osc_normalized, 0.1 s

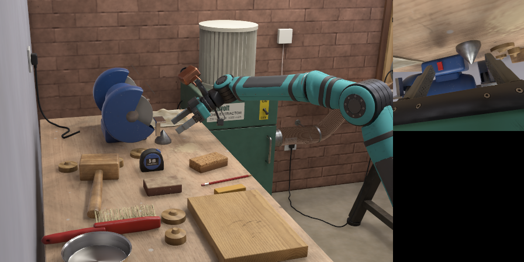R 1028 -176 52, 63 52 -57, -64 77 -1, 94. Camera 124 1360 660, 45 -83 -33, -88 -48 1

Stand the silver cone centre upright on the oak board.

[0.041, 0.053, -0.043, 0.000, 0.000, 0.012, -0.71]
